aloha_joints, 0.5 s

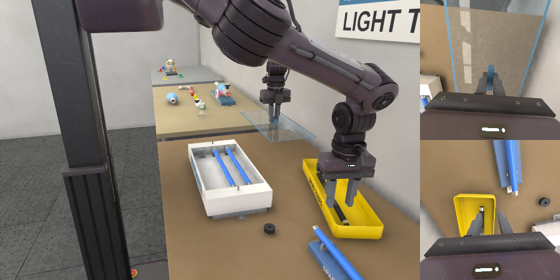R joints 43 40 -61 58 -65 -25 12, 503 -325 81, 1 1 -100, -99 16 0, 36. L joints 62 23 -89 47 -65 -12 21, 562 214 109, 0 0 -100, 100 -1 0, 12. Torso joints 945. Base. Camera 98 -844 483, 17 91 -38, 98 -20 -3
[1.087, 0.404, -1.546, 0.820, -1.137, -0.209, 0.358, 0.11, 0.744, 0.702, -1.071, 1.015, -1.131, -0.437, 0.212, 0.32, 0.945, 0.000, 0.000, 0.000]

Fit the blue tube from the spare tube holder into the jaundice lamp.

[1.088, 0.403, -1.546, 0.818, -1.137, -0.209, 0.357, 0.00, 0.642, 0.943, -1.067, 1.081, -1.054, -0.280, -0.020, 0.32, 0.945, 0.000, 0.000, 0.000]
